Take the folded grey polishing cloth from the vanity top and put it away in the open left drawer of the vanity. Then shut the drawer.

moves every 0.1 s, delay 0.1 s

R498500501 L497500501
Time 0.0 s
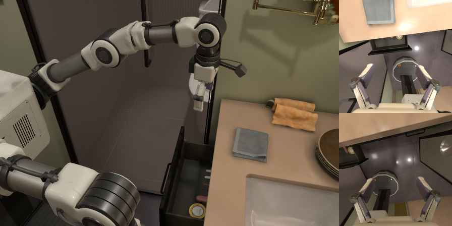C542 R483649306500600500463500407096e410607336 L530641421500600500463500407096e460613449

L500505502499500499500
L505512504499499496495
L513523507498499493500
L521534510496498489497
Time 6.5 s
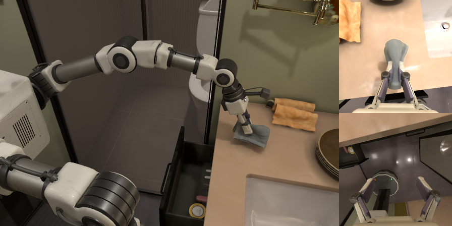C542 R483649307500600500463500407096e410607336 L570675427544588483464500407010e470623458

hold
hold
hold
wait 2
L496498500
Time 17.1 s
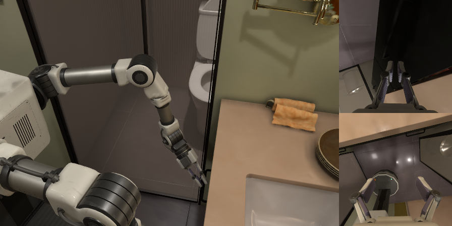C542 R483649307500600500463500407096e410608336 L536754430555561443580442514023e480647470

L467499507500500500540
L474500505500500500540
L482500504500501500534
L490499502
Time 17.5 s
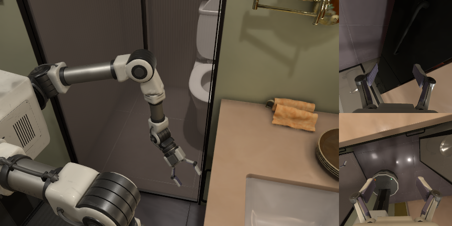C542 R483649307500600500463500407096e410608336 L524754432555561443580441514096e479644472

hold
L499499499500500500500
hold
hold
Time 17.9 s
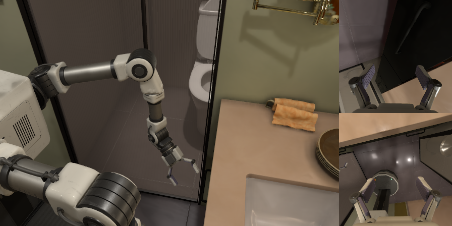C542 R483649307500600500463500407096e410608336 L523754433555561443580441514096e479643473

hold
hold
hold
hold
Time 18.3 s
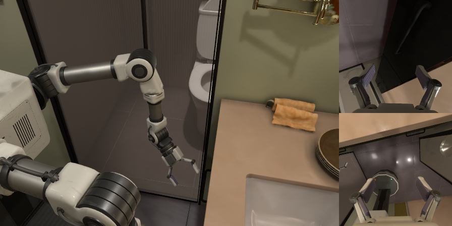C542 R483649307500600500463500407096e410608336 L523754433555561443580441514096e479643473

hold
hold
hold
hold
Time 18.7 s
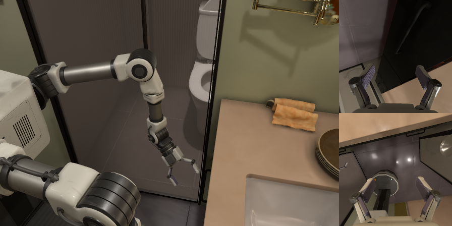C542 R483649307500600500463500407096e410608336 L523754433555561443580441514096e479643473

done
